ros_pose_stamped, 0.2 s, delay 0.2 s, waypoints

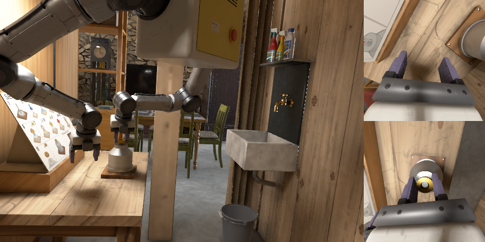R 394 -112 157, 31 -24 -92, -60 -80 0, 34. L 398 69 111, 31 -15 -94, -42 -91 0, 73. Base. Camera -402 655 404, 54 -83 -14, -83 -55 7
right_pose: {position: {x: 0.3941, y: -0.1119, z: 0.1567}, orientation: {x: 0.929, y: -0.311, z: 0.189, w: 0.065}}
right_gripper: {position: 0.0344}
left_pose: {position: {x: 0.3982, y: 0.0686, z: 0.1108}, orientation: {x: 0.961, y: -0.213, z: 0.170, w: 0.039}}
left_gripper: {position: 0.0727}
base: {forward: 0.0000, left: 0.0000, turn_left: 0.000}

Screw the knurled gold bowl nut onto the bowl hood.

right_pose: {position: {x: 0.3925, y: -0.1130, z: 0.1547}, orientation: {x: 0.740, y: -0.642, z: 0.151, w: 0.132}}
right_gripper: {position: 0.0000}
left_pose: {position: {x: 0.3980, y: 0.0674, z: 0.1110}, orientation: {x: 0.961, y: -0.213, z: 0.170, w: 0.039}}
base: {forward: 0.0000, left: 0.0001, turn_left: 0.000}
